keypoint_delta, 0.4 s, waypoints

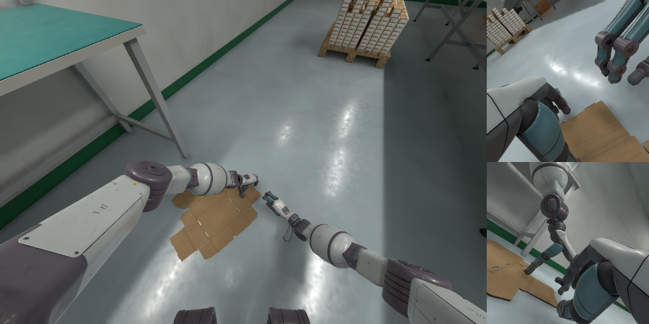R 144 939 369, -47 64 60, -40 -77 50, 32, tips 21 31 154, 30 84 155, 6 84 155. L 39 966 470, 1 100 2, -77 2 -64, 87, tips 21 13 152, 30 -104 155, 7 -83 132. Base. Head 0 55. Camera 997, 0 82 57, 100 0 0

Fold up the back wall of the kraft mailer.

R500500500502503498499497502t501500500i500500500m500501500 L500513500496500498503499504t500500500i500500500m500496506 B500500500 E500499
